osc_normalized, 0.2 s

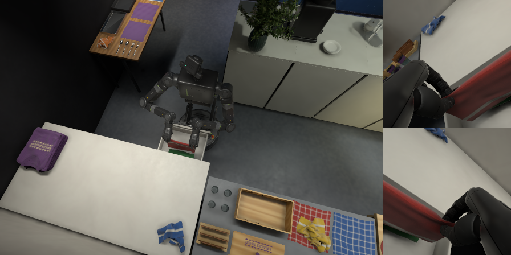R 410 -144 880, 18 0 -98, 98 0 18, 3, tips 13 39 124, 16 57 125, 3 56 126, -12 50 122, -27 51 110. L 409 51 877, 18 0 -98, -98 0 -18, 3, tips 13 -40 123, 16 -57 125, 4 -58 125, -13 -51 121, -27 -53 109. Base. Camera 847 226 2453, -35 -13 -93, -26 97 -4

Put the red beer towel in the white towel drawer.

[-0.037, -0.004, -0.136, -0.008, 0.024, -0.011, 1.00, 0.000, 0.000, 0.000, 0.000, 0.000, 0.000, 0.000, 0.000, 0.000, 0.000, 0.000, 0.000, 0.000, 0.000, 0.000, -0.031, -0.005, -0.137, 0.000, 0.019, -0.001, 1.00, 0.000, 0.000, 0.000, 0.000, 0.000, 0.000, 0.000, 0.000, 0.000, 0.000, 0.000, 0.000, 0.000, 0.000, 0.000, 0.000, 0.000, 0.000]
